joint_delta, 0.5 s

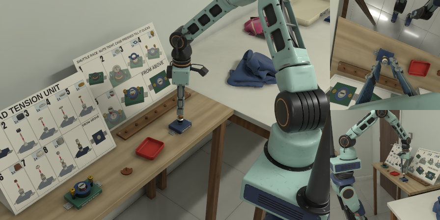R joints 45 45 33 102 146 -43 156, 497 -175 100, -1 1 -100, -48 88 1, 32. Torso joints 429. Base. Camera -171 921 1035, 45 -67 -60, -83 -56 0

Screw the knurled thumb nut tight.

R528368506636488625541524 B500500500
